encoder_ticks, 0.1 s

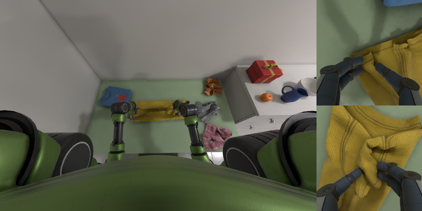R joints -10 -19 122 14 -58 157, 425 -143 821, 13 0 -99, -87 -49 -11, 30, tips 0 -24 146, 12 23 147, -12 23 147. L joints 1 -18 123 18 -74 153, 389 191 818, -8 0 -100, 89 -46 -7, 22, tips 0 20 146, 12 -20 147, -12 -19 147. Torso joints 619. Base. Head 0 64. Camera 93 0 1603, 43 0 -90, 0 -100 0
1939,1835,3434,2204,1385,3830,30,0,-24,146,12,23,147,-12,23,147,2055,1849,3447,2254,1205,3787,22,0,20,146,12,-20,147,-12,-19,147,619,0,0,2048,2049,2778

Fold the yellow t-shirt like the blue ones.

1924,1794,3443,2192,1485,3824,30,0,-24,146,12,24,147,-12,23,147,2055,1826,3458,2261,1258,3768,22,0,20,146,12,-19,147,-12,-19,147,619,0,0,2048,2050,2778
